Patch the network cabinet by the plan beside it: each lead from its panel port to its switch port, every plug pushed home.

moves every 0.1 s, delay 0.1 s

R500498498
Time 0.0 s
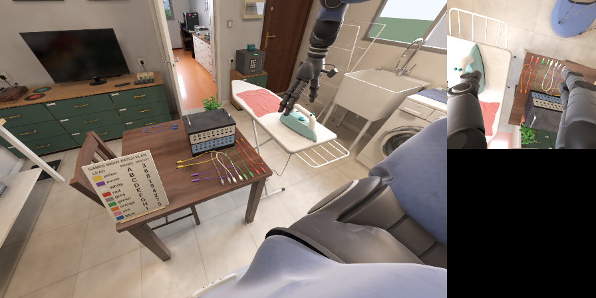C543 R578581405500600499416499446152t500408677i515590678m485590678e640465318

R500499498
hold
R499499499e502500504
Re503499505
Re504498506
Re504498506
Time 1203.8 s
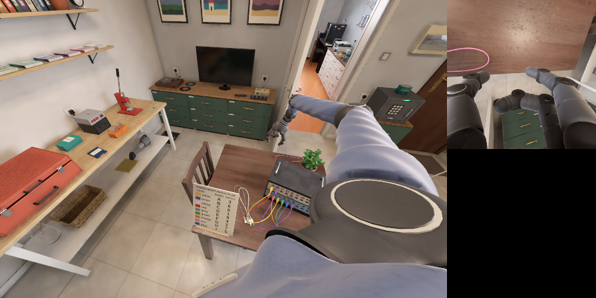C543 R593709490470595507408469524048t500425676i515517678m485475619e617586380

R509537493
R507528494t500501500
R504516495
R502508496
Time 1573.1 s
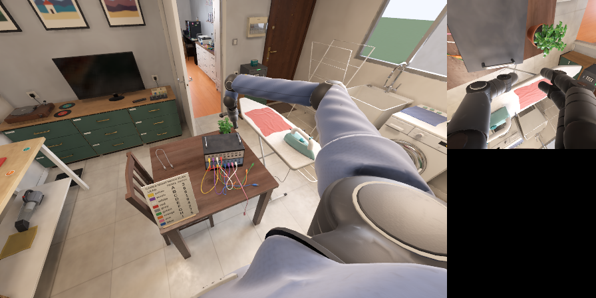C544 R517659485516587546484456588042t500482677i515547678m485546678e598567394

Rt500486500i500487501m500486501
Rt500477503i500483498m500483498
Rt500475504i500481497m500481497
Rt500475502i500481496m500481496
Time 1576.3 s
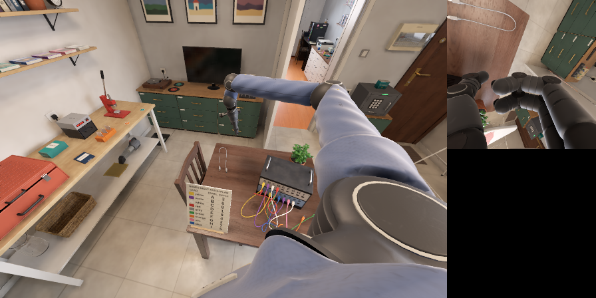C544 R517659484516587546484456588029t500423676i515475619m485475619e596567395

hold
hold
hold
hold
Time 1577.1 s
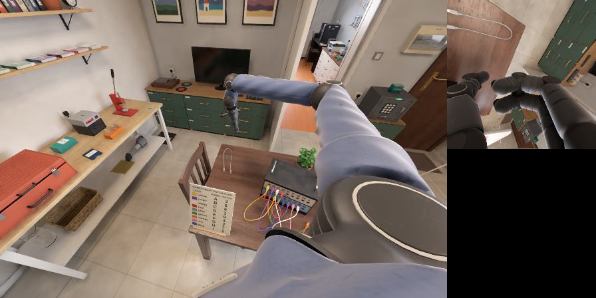C543 R517659485516587546484456588028t500424676i515475619m485475619e598567394

hold
R496516505
R492536514
R488549522
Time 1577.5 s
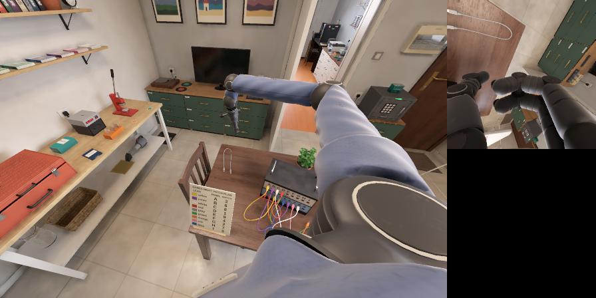C543 R516664487516587546484456588028t500424676i515475619m485475619e594571396

R486552528e470524507
R485553529e466524507
R485553528e463526506
R485552527e460528505
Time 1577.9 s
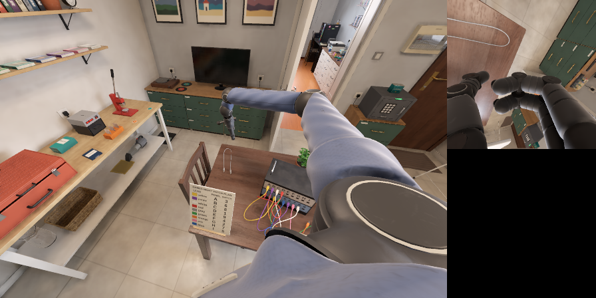C544 R511687499517588545485457589028t500424676i515475619m485475619e580581398

R486552527
R486551527
R488547524
R491541516
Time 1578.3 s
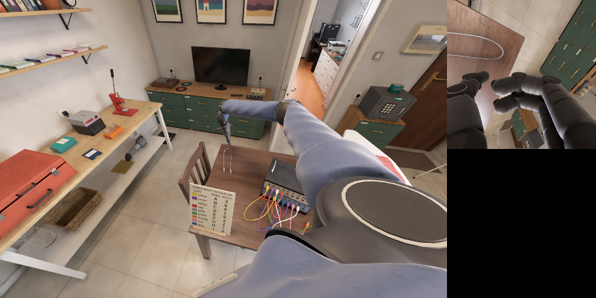C544 R505709511516588545485457589028t500424676i515475619m485475619e561592399

R495532508
R498518503
R499506500501499500500e485506499
R500499499
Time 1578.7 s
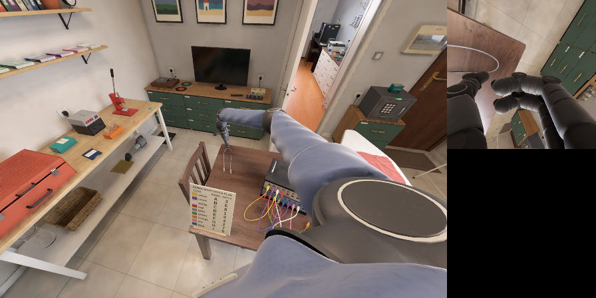C544 R504721515516587546484456588028t500424676i515475619m485475619e554598398

hold
hold
hold
hold
R500506499
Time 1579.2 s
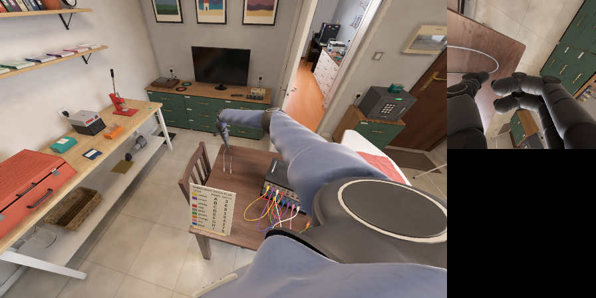C544 R503722515516587546484456588028t500424676i515475619m485475619e554598398

R500513499
R500517499
R500516500
R501514499
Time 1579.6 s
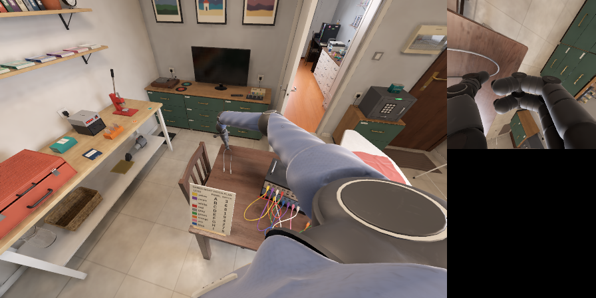C544 R503728516516587546484456588028t500424676i515475619m485475619e549602397

R500509498
R500507497
R500506498
R500504498
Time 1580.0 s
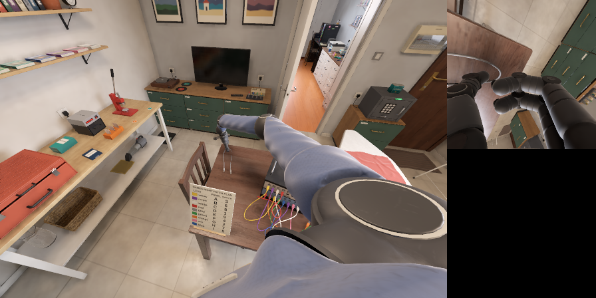C544 R504733516516587546484456588028t500424676i515475619m485475619e547605396

hold
Rt500500499
Rt500497498
Rt500494497
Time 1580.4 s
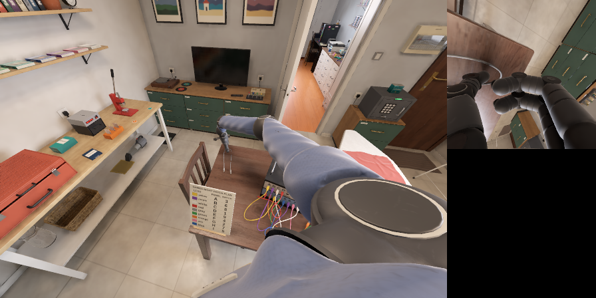C543 R504734516516587546483456588028t500424676i515475619m485475619e546605396

R502498500t500493496
R504498503
R507498507t500498498
R510498511t500506501
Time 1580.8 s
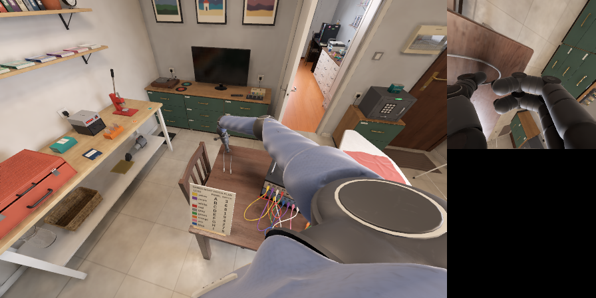C544 R505734517516587546484456588034t500418672i515475619m485475619e544606396

R516498512t500514504
R521497510t500519505
R525497507t500509503
R526497503t500498501
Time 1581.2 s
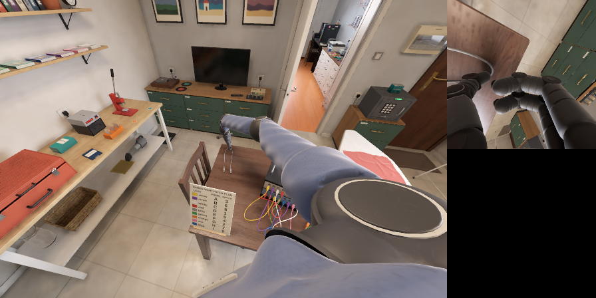C544 R512734523516587546484456588019t500433676i515475619m485475619e544607395

R527497499t500492500e506501500
R526496497
R526496496t500495499
R526498493t500497499
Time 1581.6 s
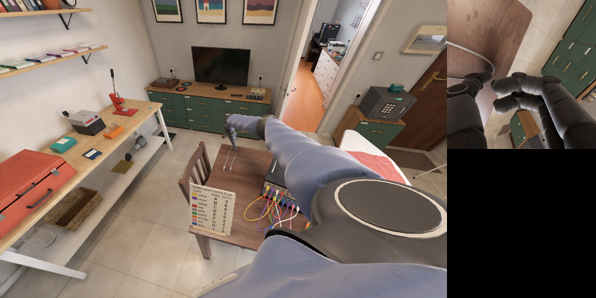C544 R523734524516587547484456588025t500427676i515475619m485475619e553605396

R525498491
R525497490t500500499
R524497489t500498498
R524498488t500501499
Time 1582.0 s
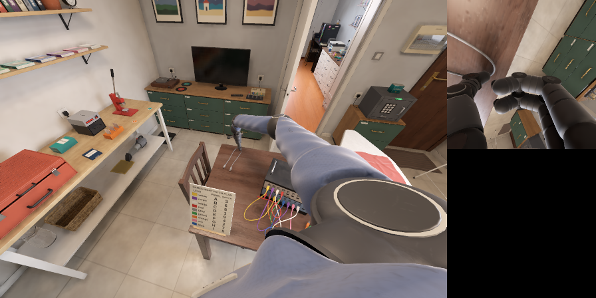C544 R534734521516587547484456588026t500426675i515475619m485475619e567603395

R523498486t500500501
R522498484e521497496
R521498483e521496496
R519497482
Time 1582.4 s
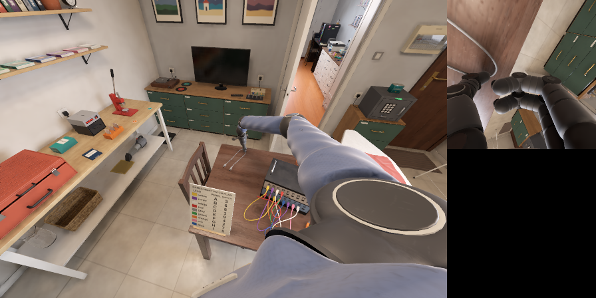C544 R543734515516587547484456588026t500425676i515475619m485475619e580600393

R519498481
R518497480
R516498479
R515498478
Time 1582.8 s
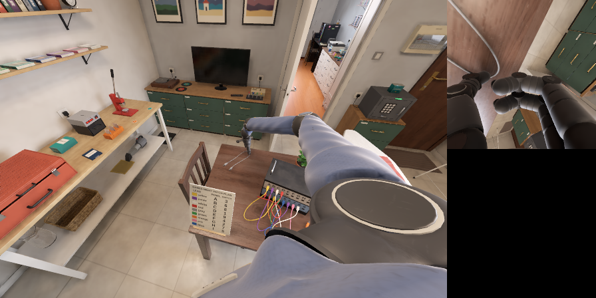C544 R551734507516587547484456588026t500426676i515475619m485475619e592598390

R513498480t500499500
R511498482e512498496
R507498487e506498498
R505498492
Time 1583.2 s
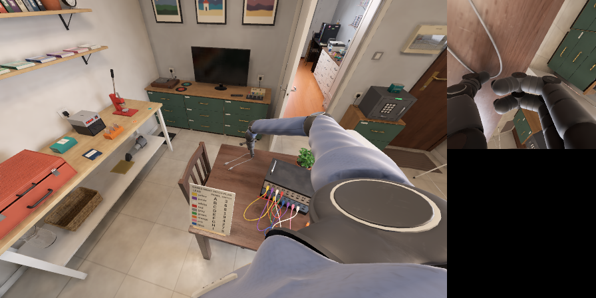C543 R556734500516587547484456588027t500425676i515475619m485475619e600595387

R502498496
hold
Rt500501500
hold
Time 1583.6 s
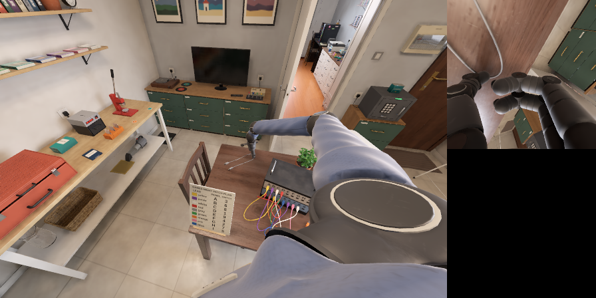C543 R557734498516587546484456588027t500425676i515475619m485475619e601595387

Rt500502500
Rt500501500
R499497499t500499500
Rt500499500
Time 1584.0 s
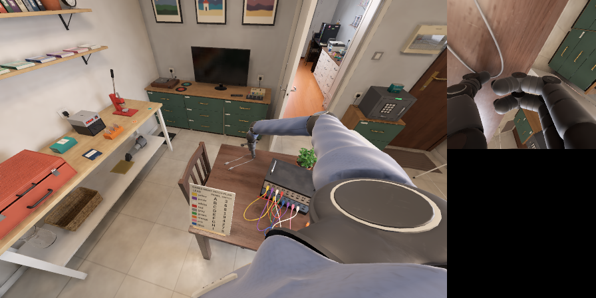C543 R557734498516587546484456588026t500426676i515475619m485475619e601595387

hold
hold
R500498496
R501498492
R503498486
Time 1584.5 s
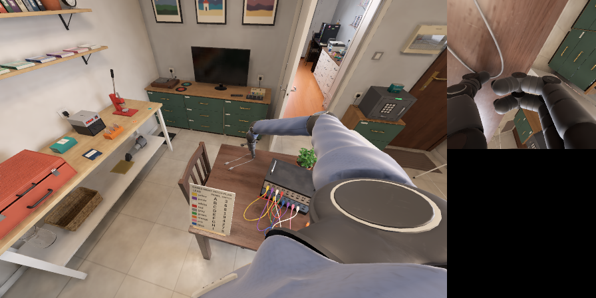C544 R557734498516587546484456588027t500425676i515475619m485475619e602595386

R505497481
R506498476
R505498473
R505499472
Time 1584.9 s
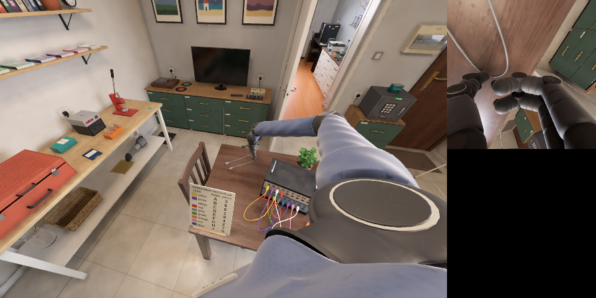C543 R559734490516587546484456588026t500426676i515475619m485475619e609593383

R504499472e513496494
R503499472e511496495
R502498472e511498494
R501499472e511497494
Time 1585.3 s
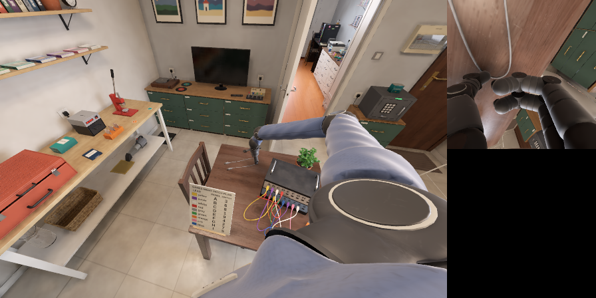C543 R561734478516587546484456588026t500426676i515475619m485475619e616590380

R500499472
R498498472500500500500
R497498472
R495499472
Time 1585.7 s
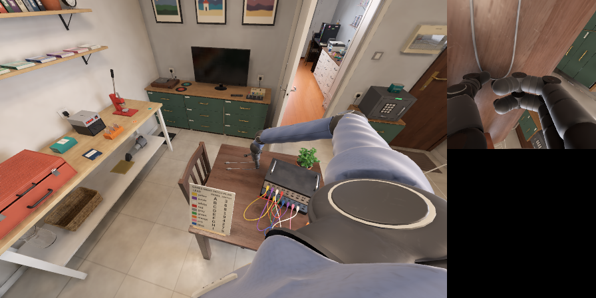C543 R561734467516587547484456588026t500426676i515475619m485475619e621589377

R495499472
R494499472
R493499473
R491499473
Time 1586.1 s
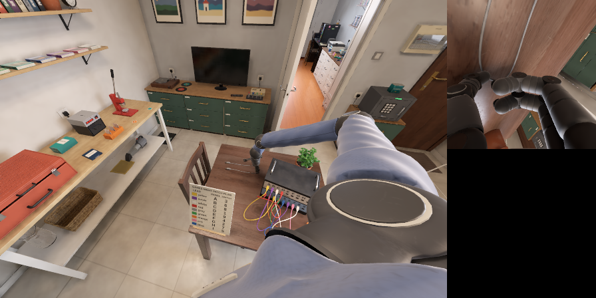C543 R558734456516587546484456588026t500426676i515475619m485475619e624589375

R491499473
R490499474
R490499474e499501500
R489499474e498501501
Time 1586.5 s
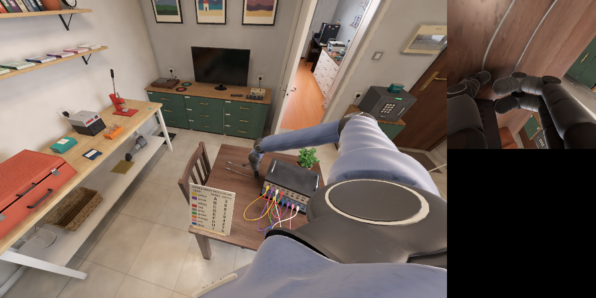C543 R555734445516587546484456588025t500426676i515475619m485475619e625589375

R488499474e498503501
R486499474e497505501
R486499475
R486499475
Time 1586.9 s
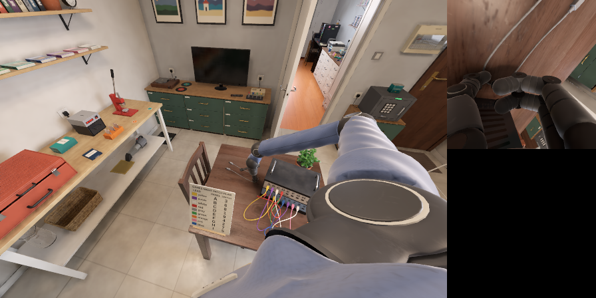C543 R550734434516587546484456588025t500427676i515475619m485475619e624590375

R485499475
R485499476
R484499476
R486499478
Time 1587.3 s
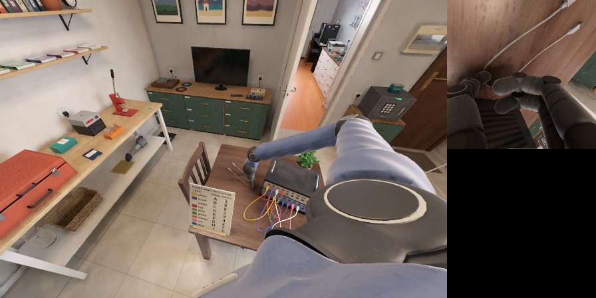C543 R544734424516587546484456588025t500427676i515475619m485475619e622593376

R488499481e493505503
R491499487e494502504
R494499491
R497499495
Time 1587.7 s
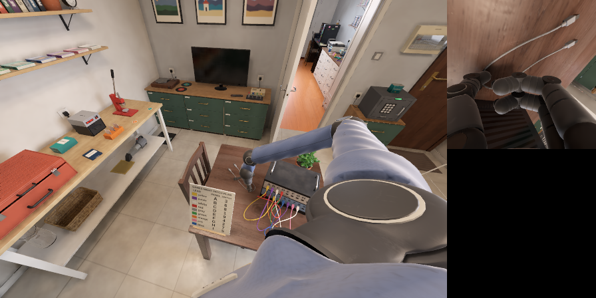C543 R540734418516587546484456588025t500427676i515475619m485475619e620595377

hold
R500499499501500500500
hold
hold
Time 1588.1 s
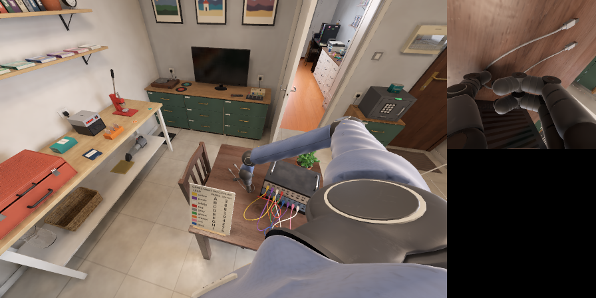C543 R539734417516587546483456588025t500427676i515475619m485475619e620595377

hold
R498499498500500501500
R496499495499500501500
R493500490497501502500
R489501486496501503500
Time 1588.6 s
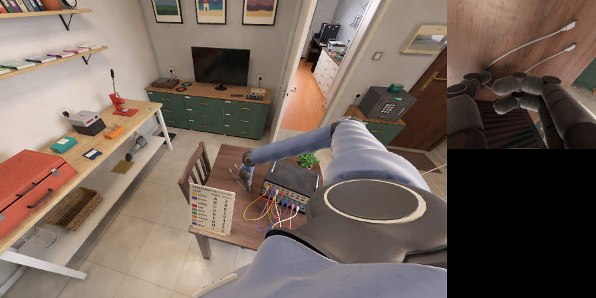C543 R538734416515588545484457589025t500427676i515475619m485475619e619595377

R486502482495500503500
R484502480494500503500
R484502481494500504500
R485502483494500503500
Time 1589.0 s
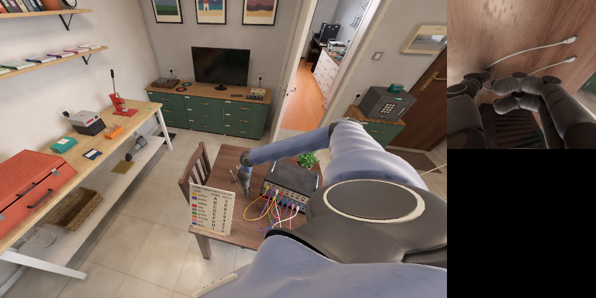C543 R532735408511592537486464592025t500427676i515475619m485475619e618597377

R489501488496500502500
R493499494498500502500
R500494499
R504486503e506489500
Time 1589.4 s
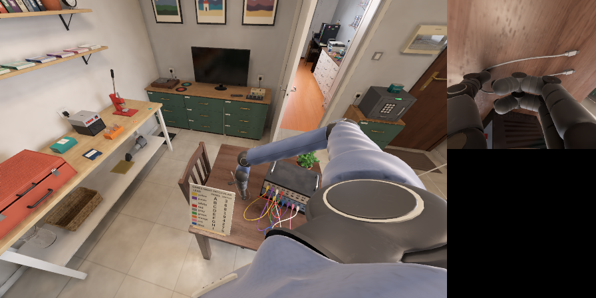C543 R529736404508594532487469594026t500426676i515475619m485475619e618597377

R504472504
R503464503
R502473502
R501488500
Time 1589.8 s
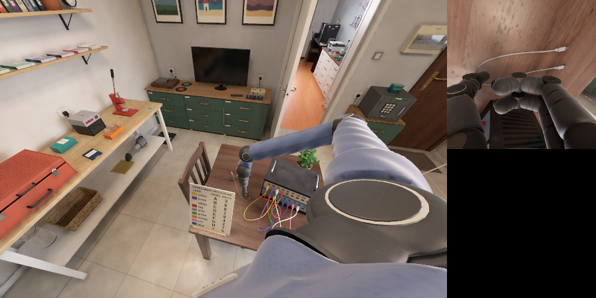C543 R530724406507594533487468594026t500425676i515475619m485475619e621591377

hold
hold
hold
R499498498
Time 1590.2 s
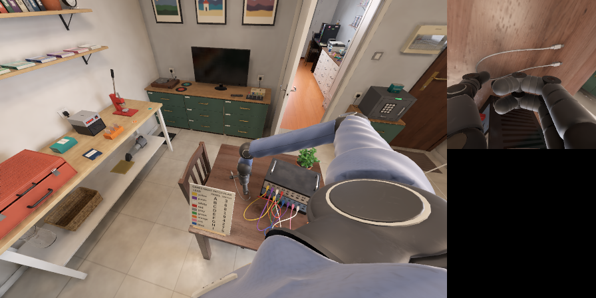C543 R530723406508594533487469594026t500425676i515475619m485475619e621590377

R499498498
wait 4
R500499499
hold
hold
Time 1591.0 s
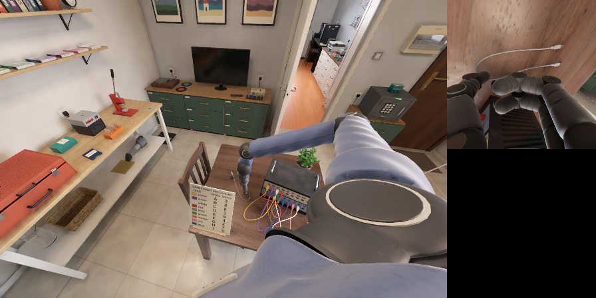C543 R530724406508594533487469594026t500425676i515475619m485475619e621590377

hold
Rt500507501i500505511
Rt500525504i500507513
Rt500525504i500507513
Rt500525503i500508513
Rt500517500i500509512
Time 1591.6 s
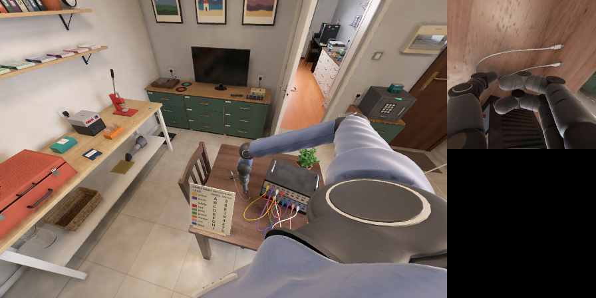C543 R530724406508594533487469594007t500448680i515481632m485475619e621590377

Ri500510512
Rt500506499i500510511
Rt500504499i500508509
Rt500504499i500506508
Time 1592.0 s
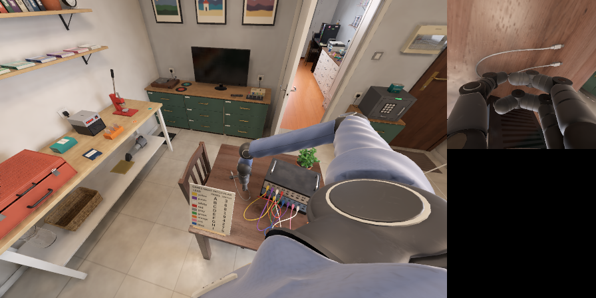C543 R530724406508594533487469594000t500461679i515492647m485475619e621590377

Rt500503499i500504507
Rt500503499i500503506
Rt500502499i500503506
R497497498t500502499i500503506
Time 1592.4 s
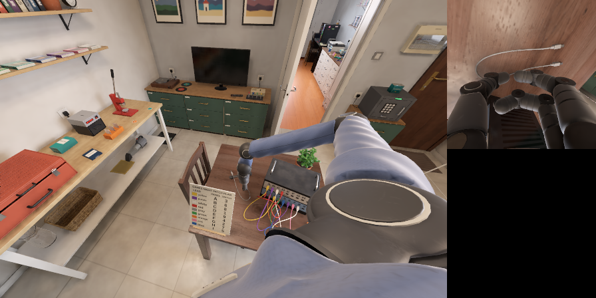C543 R530724406508594533487469594000t500465678i515497656m485475619e621590377

R488488499499495500500t500502499i500503506
R479480501499489501500t500502498i500504505
R477482503499481502500t500502498i500504505
R481490504498475503500t500502498i500504505
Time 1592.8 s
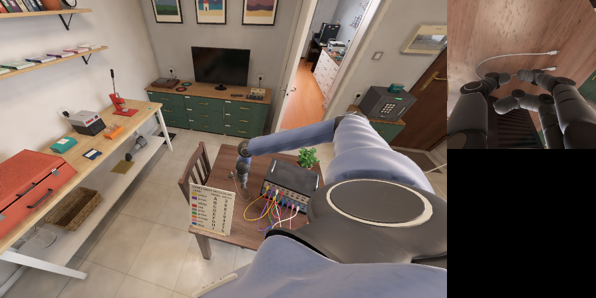C543 R524719407503595532477469592000t500468676i515502663m485475619e621589378

R485496506499471503500t500503498i500504505e517487491
R488499506500470503500t500505498i500504505
R489501506502469502500t500506498i500504505
R491502506504469502500t500505497i500504504
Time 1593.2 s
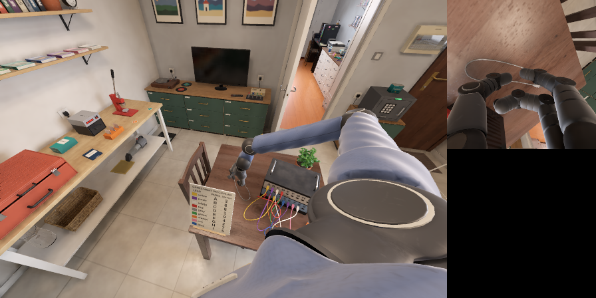C543 R518718410488595529442469576000t500472674i515507669m485475619e627585375

R492502506505470502500t500504497i500504504
R494502506506470501500t500504497i500505504
R495502506507470500500t500504497i500505504
R496502506508471499500i500505504e505495497
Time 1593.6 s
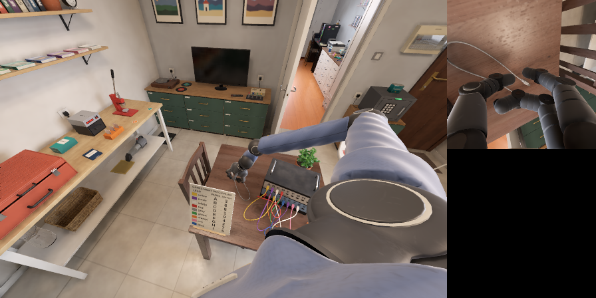C543 R514719413474593528416464541000t500478670i515512675m485475619e631584372

R497502506509472498500
R498501507510472498500
R499502507511472497500
R500502507512473496500
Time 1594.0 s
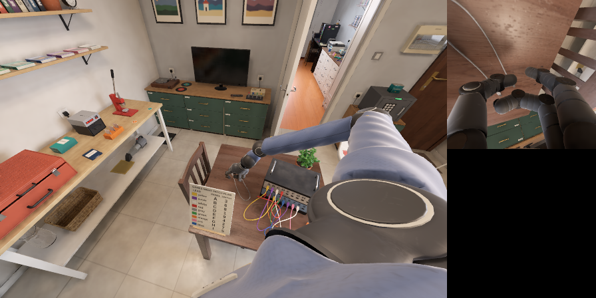C543 R512720416466590527406465499000t500480669i515516678m485475619e632582371

R500502506512473496500
R500501506513473495500
R499501507514474494500
R499502506514475493500e498499502
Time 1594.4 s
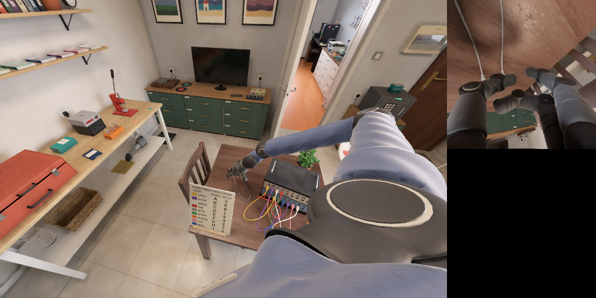C543 R512722420461587529413475456000t500480669i515516678m485475619e633582371

R499502506514475492500e497499503
R499501507515475492500e496500503
R499501506515476491500
R499501506516477490500
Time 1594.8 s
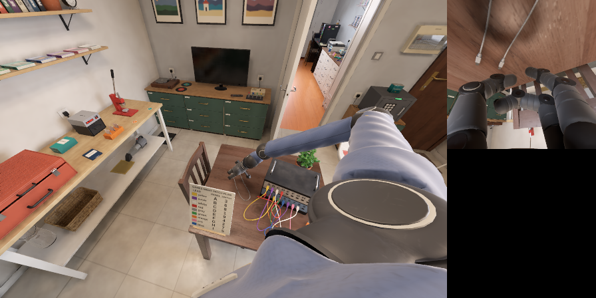C543 R512723423459585532434497425000t500480669i515516678m485475619e631582372

R499501506516477489500
R499501506516477488500
R498501507516478487500
R498502506515479486500
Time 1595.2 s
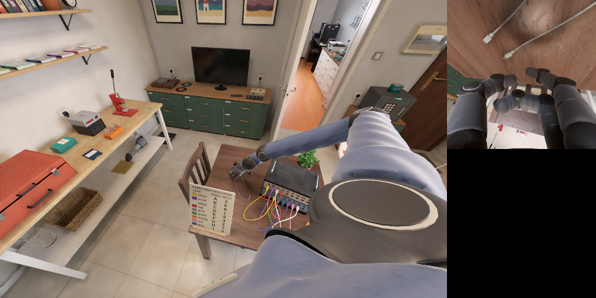C543 R511724426461584538465524410000t500480669i515516678m485475619e629583373

R498502506515479485500
R498501506516480484500
R499501506516481483500e487502509
R499501505515482482500
